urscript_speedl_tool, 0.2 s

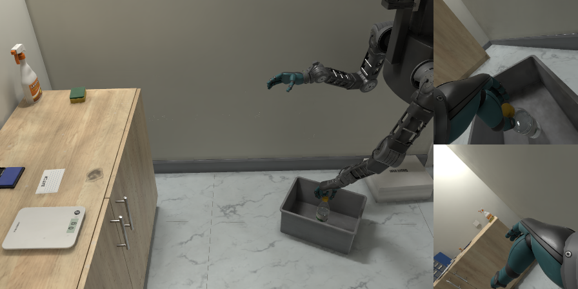R 261 994 1746, -62 16 -77, -78 0 63, 90, tips 15 -6 124, 21 99 126, 4 99 126, -13 99 122. L 525 1583 1603, 0 100 1, 96 0 -28, 43, tips 15 -18 124, 23 -75 125, 5 -78 125, -10 -41 62. Base. Camera 1804, -2 61 80, 100 3 0

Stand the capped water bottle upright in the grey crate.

speedl(in_tool([0.000, 0.000, 0.000, 0.00, 0.00, 0.00]), a=5) # right
rq_move(14) # right
set_thumb([0.000, 0.000, 0.000]) # right
set_index([0.000, 0.000, 0.000]) # right
set_middle([0.000, 0.000, 0.000]) # right
set_ring([0.000, 0.000, 0.000]) # right
speedl(in_tool([-0.001, -0.001, -0.025, 0.00, 0.00, 0.00]), a=5) # left
rq_move(100) # left
set_thumb([0.000, 0.058, 0.000]) # left
set_index([0.000, -0.067, 0.000]) # left
set_middle([0.000, -0.062, 0.000]) # left
set_ring([0.000, 0.000, 0.006]) # left
set_base([0.000, 0.000, 0.00])
